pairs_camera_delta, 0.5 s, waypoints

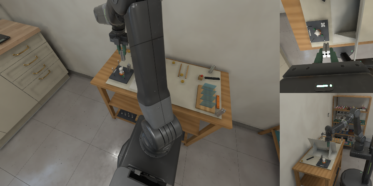R -110 -253 726, 0 57 82, 93 31 -22, 22. Base. Camera 728, 0 -57 -82

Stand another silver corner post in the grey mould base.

position x=-14 y=+47 z=+66 rotation rx=+0.4 ry=-0.4 rz=-0.4 grip=-22 | base forward=+0 left=+0 turn_left=+0.0
